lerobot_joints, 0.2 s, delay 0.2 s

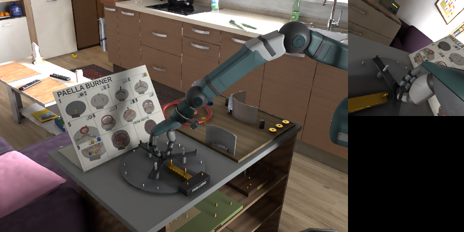R joints -38 60 70 12 3, 624 456 68, -1 4 -100, 82 57 1, 15, tips 15 30 124, 24 59 126, 7 60 125. Torso joints 653. Base. Camera 3 1283 751, 50 -73 -46, -82 -57 1
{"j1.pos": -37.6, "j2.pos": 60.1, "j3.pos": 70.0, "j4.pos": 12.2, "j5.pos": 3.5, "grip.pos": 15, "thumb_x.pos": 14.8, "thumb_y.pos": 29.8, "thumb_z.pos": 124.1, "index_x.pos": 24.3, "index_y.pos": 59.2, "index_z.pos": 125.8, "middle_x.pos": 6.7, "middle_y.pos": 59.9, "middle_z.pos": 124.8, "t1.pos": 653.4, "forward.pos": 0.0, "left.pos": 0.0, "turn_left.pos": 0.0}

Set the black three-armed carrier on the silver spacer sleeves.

{"j1.pos": -37.6, "j2.pos": 60.4, "j3.pos": 69.7, "j4.pos": 12.8, "j5.pos": 3.5, "grip.pos": 38, "thumb_x.pos": 14.7, "thumb_y.pos": 20.3, "thumb_z.pos": 124.0, "index_x.pos": 24.2, "index_y.pos": 73.3, "index_z.pos": 124.7, "middle_x.pos": 7.2, "middle_y.pos": 72.3, "middle_z.pos": 124.8, "t1.pos": 653.4, "forward.pos": 0.2, "left.pos": 0.0, "turn_left.pos": 0.0}
